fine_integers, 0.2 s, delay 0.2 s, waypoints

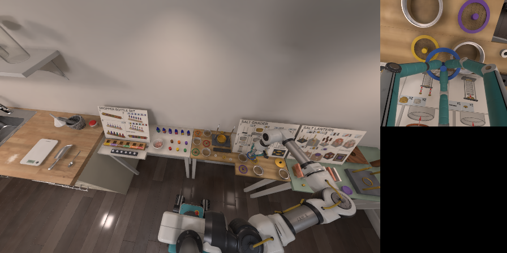R 522 -408 938, 0 -1 -100, 34 94 -1, 7, tips 0 -10 199, 8 5 199, -9 6 199. Base. Camera 75 0 1875, 56 10 -82, 16 -99 -1
52155,-40755,93776,5481,30925,-83,704,0,-1004,19859,787,453,19900,-899,572,19895,0,0,0

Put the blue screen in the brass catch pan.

54401,-30245,94809,5201,30923,31,0,0,37,19477,-698,-393,19257,508,-294,19289,4,36,2
